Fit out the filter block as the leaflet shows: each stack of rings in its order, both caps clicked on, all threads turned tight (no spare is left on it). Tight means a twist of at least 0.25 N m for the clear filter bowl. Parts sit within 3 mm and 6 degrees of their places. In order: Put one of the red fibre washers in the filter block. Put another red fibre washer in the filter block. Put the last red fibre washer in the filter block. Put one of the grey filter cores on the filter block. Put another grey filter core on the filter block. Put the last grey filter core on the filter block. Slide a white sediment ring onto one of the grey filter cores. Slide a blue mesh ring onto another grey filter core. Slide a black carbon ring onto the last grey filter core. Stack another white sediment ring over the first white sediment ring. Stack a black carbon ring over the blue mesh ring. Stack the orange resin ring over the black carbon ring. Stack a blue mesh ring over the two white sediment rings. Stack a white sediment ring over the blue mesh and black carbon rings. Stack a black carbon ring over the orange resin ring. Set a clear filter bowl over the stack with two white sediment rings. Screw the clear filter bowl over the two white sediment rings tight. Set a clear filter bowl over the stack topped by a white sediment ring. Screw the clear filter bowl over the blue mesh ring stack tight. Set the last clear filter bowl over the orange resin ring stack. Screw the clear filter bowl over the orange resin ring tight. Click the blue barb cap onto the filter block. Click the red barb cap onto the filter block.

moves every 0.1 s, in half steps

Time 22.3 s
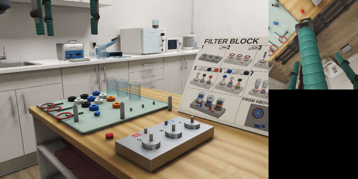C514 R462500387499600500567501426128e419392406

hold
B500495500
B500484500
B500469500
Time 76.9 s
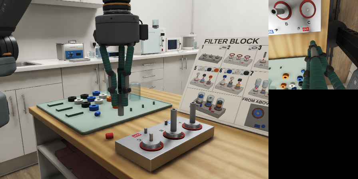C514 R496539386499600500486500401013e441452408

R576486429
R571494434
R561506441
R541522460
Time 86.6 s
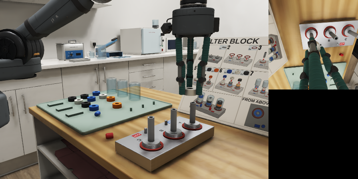C514 R541537399499600500486500401033e483468406

R506524497
hold
hold
hold
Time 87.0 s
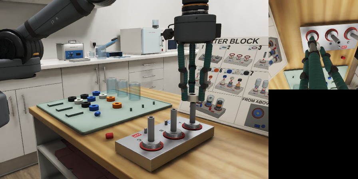C514 R542540399500600500486500401033e483469406

R500502500
R502506498
R502508498
R502508498
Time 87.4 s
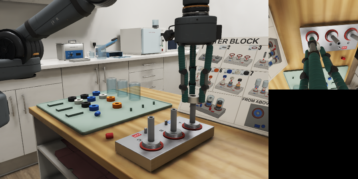C514 R542541398500600500486500401033e484470406

R500506500
R500506500
R500508500
R500510500
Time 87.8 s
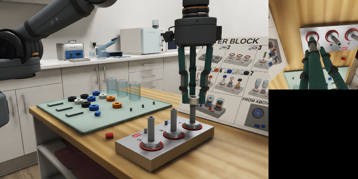C514 R542541398501600500486500401033e483470406

R500500500500500500500
hold
hold
hold
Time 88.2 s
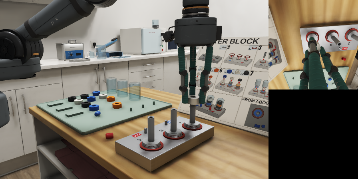C514 R542541398501600500486500401033e483470406

hold
hold
R498498500
R498496500
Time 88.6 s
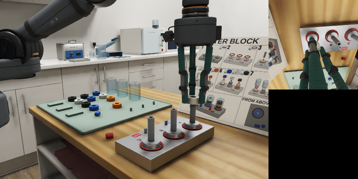C514 R542541398501600500486500401033e483470406

R500496500
R500498500498500502500
hold
R502500500500500500500
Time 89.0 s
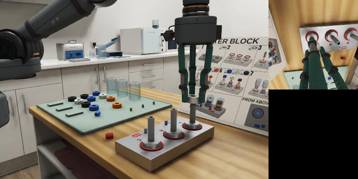C514 R542540398500600500486500401033e484470406

R500500500
hold
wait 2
R500502500
R500504500
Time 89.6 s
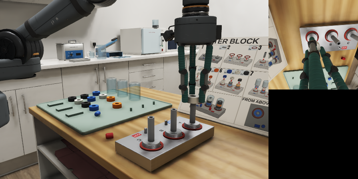C514 R542541398500600500486500401033e483470406

R500506500
R500506500
R500506500
R500510500
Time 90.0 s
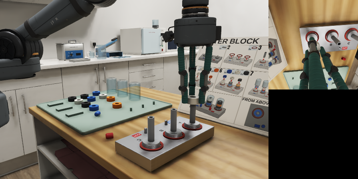C514 R542541398500600500486500401033e483470406

R500512500
R500500500
hold
hold
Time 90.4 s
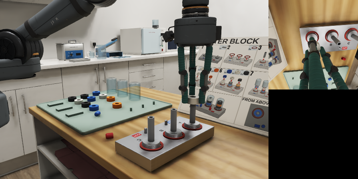C514 R542541398500600500486500401033e483470406

hold
hold
hold
R500498500
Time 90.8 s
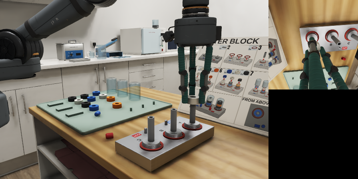C514 R542541398500600500486500401033e483470406

R500496500
R500496500
hold
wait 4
R500502500
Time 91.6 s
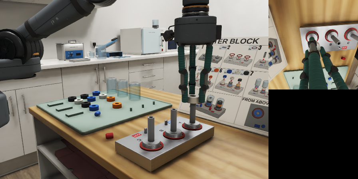C514 R542540398500600500486500401033e483470406

R500506500
R500508500
R500506500
R500508500
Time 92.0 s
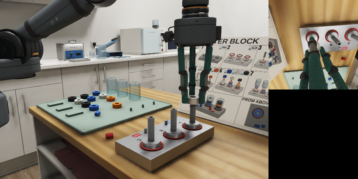C514 R542541398500600500486500401033e483470406

R500510500
R500500500
hold
hold
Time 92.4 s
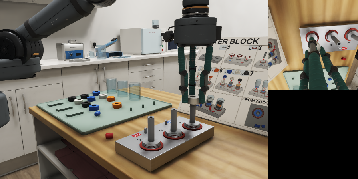C514 R542541398500600500486500401033e483470406

hold
hold
hold
R500498500
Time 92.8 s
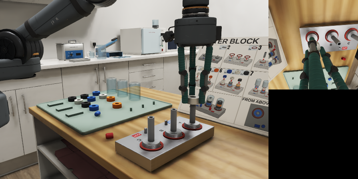C514 R542541398500600500486500401033e483470406

R500496500
hold
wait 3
R502500500
R502502500
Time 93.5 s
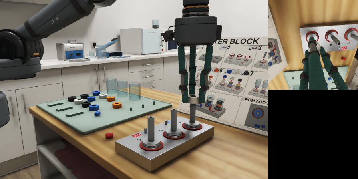C514 R542541398500600500486500401033e484470406

R500504500
R500506500
R500506500
R500506500
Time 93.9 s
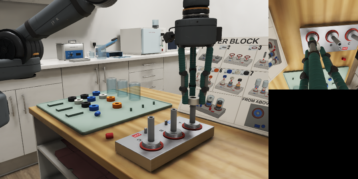C514 R542542398500600500486500401033e484470406

R500506500
hold
hold
hold
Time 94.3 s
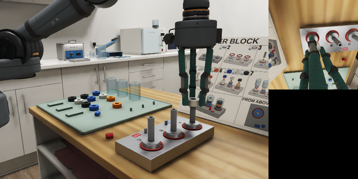C514 R542543398500600500486500401033e484470406

R500522500
R500544500
R500552500
R500546500
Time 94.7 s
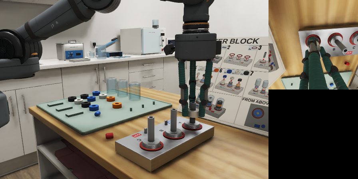C514 R542551398500600500486500401033e484474406

R498534500
R500520500500500500515
hold
R502502500
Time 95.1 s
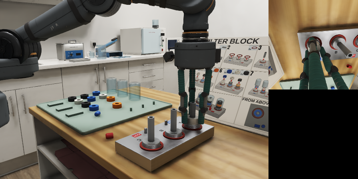C514 R542555398500600500486500401033e484476407

hold
hold
hold
hold
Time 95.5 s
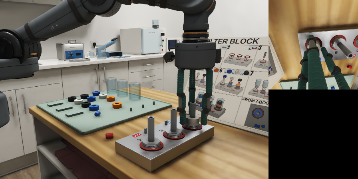C514 R542555398500600500486500401049e484476407

hold
hold
hold
R500472500
R496442502
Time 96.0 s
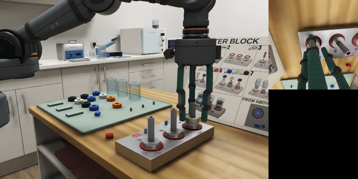C514 R542551398500600500486500401049e484475406

R487424507
R473424518500500500503
R449448538
R425478557e430464546
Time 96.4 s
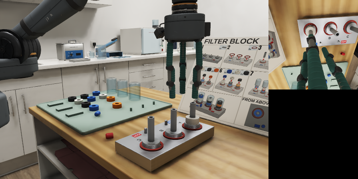C514 R534538404501600500486501401052e477465410

R415500563e418474551
R413510564e420474547
R415514559e419478543
R417514561
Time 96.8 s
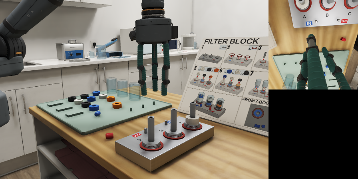C514 R515540418501600500486500401052e458459420

R415512563
R415514561
R417512561
R417512561
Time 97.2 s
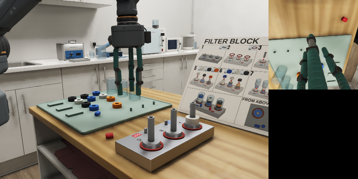C514 R497543431501600500486500401052e441454427

R415512561
R415514563
R417512561
R417514561
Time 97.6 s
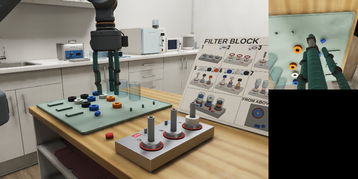C514 R478546445501600500486500401052e426450432

R419518561
R426524554e451502516
R449534538
R472540520
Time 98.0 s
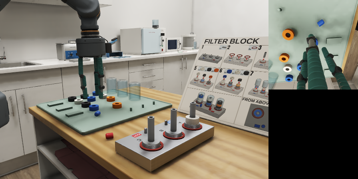C514 R464552455500600499486499401052e416450436

R489528509
hold
hold
hold
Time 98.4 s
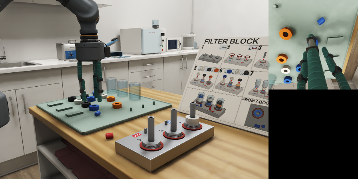C514 R464554456500600500486500401052e416451436

R500520500
R498538502
R496536502
R498522500
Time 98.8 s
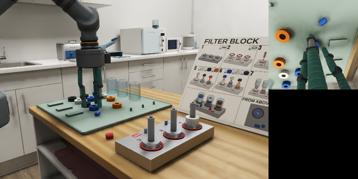C514 R463561456500600500486500401052e418454437

R500518500
R500518500
hold
R500502500
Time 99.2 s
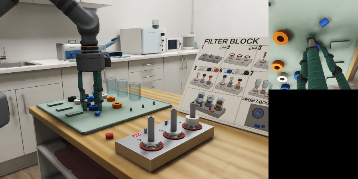C514 R463564456500600500486500401052e419455438

hold
R500500500500500500478
hold
hold
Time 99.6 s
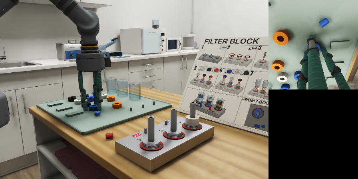C514 R463564456500600500486500401042e419455438

hold
hold
hold
hold
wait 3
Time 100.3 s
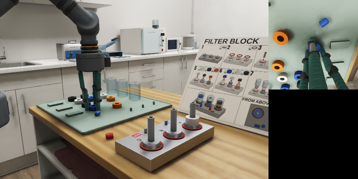C514 R463564456500600500486500401034e419455438

R507474491
R518450478
R540450454
R558462433
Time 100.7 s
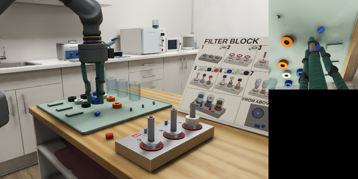C514 R469555449500600500486500401034e420452435

R570468424
R572472422e546506470
R569474420e548508470
R569474420e548508470
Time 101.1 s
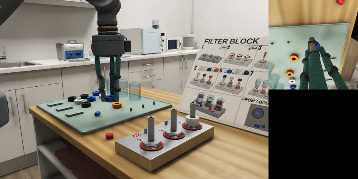C514 R485548432500600500486500401034e430452428

R571474420
R571474420
R571474420
R570474422
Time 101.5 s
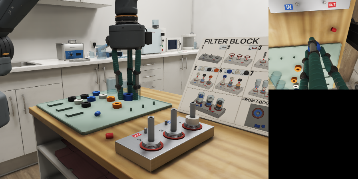C514 R500542414499600500486500401034e442454421

R570474422
R571474420
R571474420
R570476422
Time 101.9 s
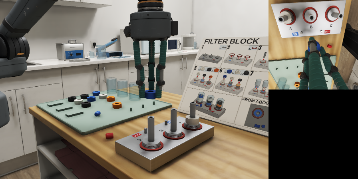C514 R516536397499600500486500401034e457456412

R568484424e562528453
R560496433
R540516456
R520530480
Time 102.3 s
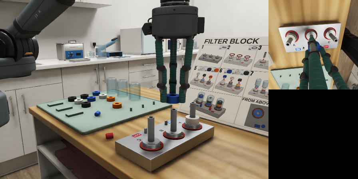C514 R527538385499600501486500401034e471462402

R506524496
hold
hold
hold
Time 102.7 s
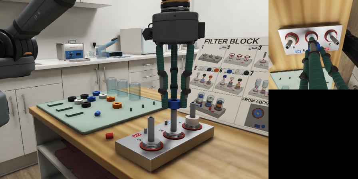C514 R527539384500600500486500401034e471463402

R500502502
R500504504
R500506504
R500506502
